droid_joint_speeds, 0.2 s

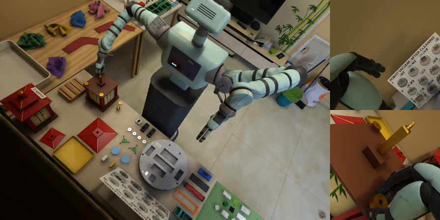R joints -42 69 3 108 87 -28 -17, 226 -480 195, -1 0 -100, 96 27 -1, 18, tips 13 24 104, 20 54 105, 6 55 106. L joints 11 138 10 122 134 -61 58, 364 294 640, 1 0 -100, -100 -1 -1, 81, tips 13 10 103, 18 -89 104, 3 -90 105. Torso joints 440. Base. Camera 816 234 1320, -51 -15 -85, -59 77 22

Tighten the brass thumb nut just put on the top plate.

[0.10, -1.42, 0.63, 0.58, -2.39, -1.41, 3.12, 0.96, 0.000, 0.000, 0.000, 0.000, 0.000, 0.000, 0.000, 0.000, 0.000, 0.02, -0.03, -0.04, 0.02, -0.03, 0.00, 0.00, 0.00, 0.000, 0.000, 0.000, 0.000, 0.000, 0.000, 0.000, 0.000, 0.000, 0.006, 0.000, 0.000, 0.00]
